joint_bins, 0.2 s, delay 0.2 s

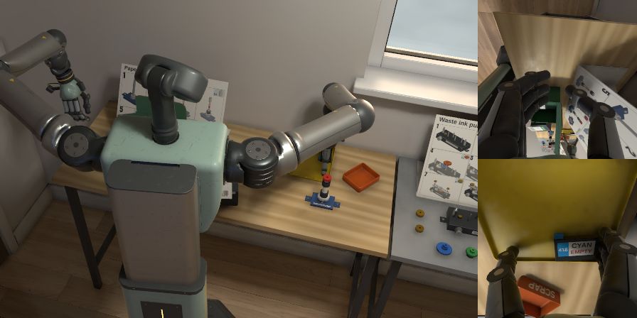R joints 98 57 -124 77 -64 10 116, 550 -481 21, 1 0 -100, 100 -8 1, 126, tips 0 -74 145, 23 72 147, 0 72 147, -23 72 147. L joints 126 61 -133 91 -75 31 -73, 512 407 185, -5 -26 -97, 98 -18 0, 24, tips 0 22 145, 23 -20 146, 0 -20 146, -23 -20 146. Torso joints 677. Base. Camera -951 -254 1430, 72 5 -69, 9 -100 2

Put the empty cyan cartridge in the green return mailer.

128 128 128 128 128 128 128 219 128 134 128 128 123 128 128 123 128 128 123 128 128 128 128 128 128 128 128 49 128 128 128 128 128 128 128 128 128 128 128 128 128 128 128 128
